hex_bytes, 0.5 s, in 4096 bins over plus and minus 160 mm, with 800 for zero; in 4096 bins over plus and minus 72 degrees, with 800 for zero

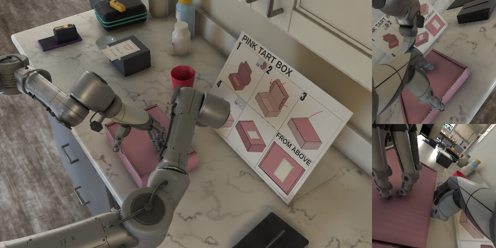R -3 937 884, -8 100 4, -38 -6 92, 20, tips 16 33 134, 25 69 135, 7 69 135, -11 69 131. L -127 894 796, -4 100 -3, -98 -5 -21, 102, tips 9 9 133, 25 -105 137, 7 -115 134, -12 -113 131. Base. Camera 976, 0 71 70, 100 0 0

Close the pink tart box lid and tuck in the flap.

7F08047E4800800800D6C8128268008008008008007E58008007F48008027FF7C18008008000EF80F7B380D7FE8017FD7F78077FF80182E800800800800
